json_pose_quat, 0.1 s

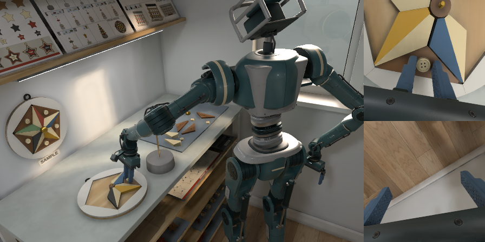R 39 -334 630, 0 2 -100, 95 33 1, 110. L 98 625 894, -8 21 -98, 93 38 1, 25. Base. Camera -920 635 1700, 85 -23 -48, -30 -95 -8
{"right": {"position": [0.039, -0.334, 0.630], "rotation": [0.004, -0.581, -0.814, -0.008], "gripper": 0.110}, "left": {"position": [0.098, 0.625, 0.894], "rotation": [0.090, -0.553, -0.826, -0.065], "gripper": 0.025}, "base": [0.000, 0.000, 0.000]}

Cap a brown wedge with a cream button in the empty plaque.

{"left": {"position": [0.098, 0.625, 0.899], "gripper": 0.035}}
